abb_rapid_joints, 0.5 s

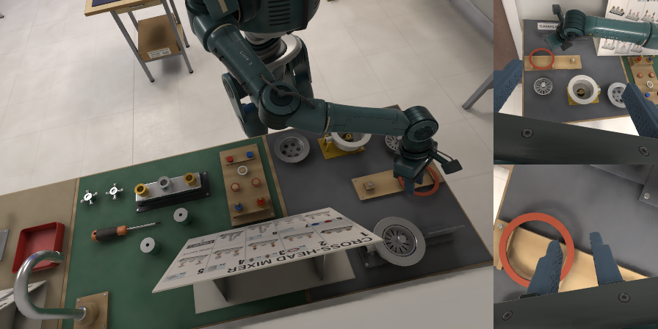R joints 78 5 -90 56 -118 66 46, 636 -1 72, 40 5 -91, 18 -98 2, 31. L joints 88 62 -33 140 -84 84 43, 342 147 434, 64 -51 -58, -62 -78 1, 110. Torso joints 444. Base. Camera 663 -465 763, -44 18 -88, 55 83 -11
T_ROB_R: MoveAbsJ [77.9,4.6,-89.9,56.0,-117.6,65.9,46.3], vmax, fine, tool0;
T_ROB_R: g_MoveTo 31.5;
T_ROB_L: MoveAbsJ [87.6,62.1,-32.7,140.2,-84.0,84.5,43.2], vmax, fine, tool0;
T_ROB_L: g_MoveTo 110.0;
Set_torso [444.4];
Set_base [0.0,0.0,0.0];

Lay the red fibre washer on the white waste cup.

T_ROB_R: MoveAbsJ [77.1,3.1,-90.1,54.0,-117.9,65.1,46.2], vmax, fine, tool0;
T_ROB_L: MoveAbsJ [87.5,62.2,-32.7,140.2,-84.0,84.4,43.1], vmax, fine, tool0;
Set_base [-0.2,0.1,0.0];
